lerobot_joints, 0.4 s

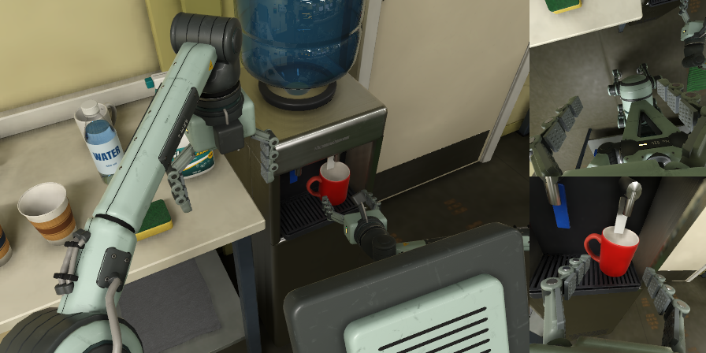R joints 73 59 -90 125 3 -80 -86, 639 -264 762, 91 -25 -34, -26 -97 0, 88. L joints 157 16 -127 72 -29 104 -138, 474 82 1112, 0 0 -100, 0 -100 0, 116. Torso joints 193. Camera 40 210 1587, 65 -28 -71, -43 -90 -3
{"right_j1.pos": 73.1, "right_j2.pos": 59.2, "right_j3.pos": -90.4, "right_j4.pos": 124.9, "right_j5.pos": 3.4, "right_j6.pos": -80.0, "right_j7.pos": -86.2, "right_grip.pos": 76, "left_j1.pos": 156.5, "left_j2.pos": 15.5, "left_j3.pos": -126.9, "left_j4.pos": 71.9, "left_j5.pos": -28.7, "left_j6.pos": 103.5, "left_j7.pos": -138.0, "left_grip.pos": 100, "t1.pos": 193.1}

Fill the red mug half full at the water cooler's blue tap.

{"right_j1.pos": 73.6, "right_j2.pos": 55.5, "right_j3.pos": -91.7, "right_j4.pos": 111.5, "right_j5.pos": 3.2, "right_j6.pos": -69.8, "right_j7.pos": -86.0, "right_grip.pos": 76, "left_j1.pos": 156.5, "left_j2.pos": 15.5, "left_j3.pos": -126.8, "left_j4.pos": 71.8, "left_j5.pos": -28.6, "left_j6.pos": 103.6, "left_j7.pos": -138.0, "left_grip.pos": 100, "t1.pos": 192.9}
